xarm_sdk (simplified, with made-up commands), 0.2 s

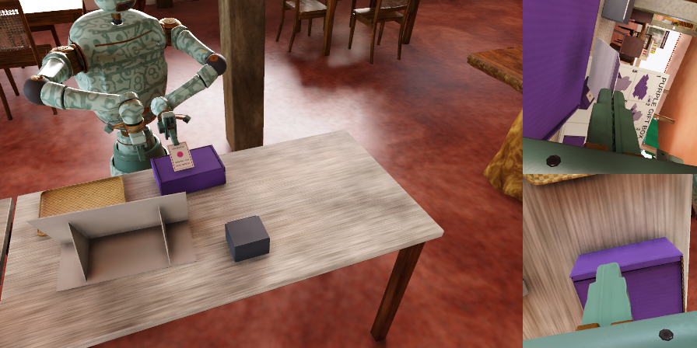R 544 -227 167, 1 1 -100, -94 35 -1, 0. L 540 -80 154, 90 -34 -26, 25 -8 96, 0. Base. Camera 1652 -714 1020, -55 54 -63, 70 72 1
right.set_servo_cartesian([544.3, -227.4, 166.7, -179.4, 0.7, -110.5])
right.set_gripper_position(0)
left.set_servo_cartesian([540.1, -80.2, 154.1, 105.3, 0.9, 69.4])
left.set_gripper_position(1)
base.move(0.0, 0.0, 0.0)

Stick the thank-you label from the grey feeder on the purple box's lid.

right.set_servo_cartesian([544.6, -227.3, 167.2, -179.3, 0.7, -110.5])
left.set_servo_cartesian([539.7, -81.2, 153.3, 105.6, 0.7, 69.0])
left.set_gripper_position(4)
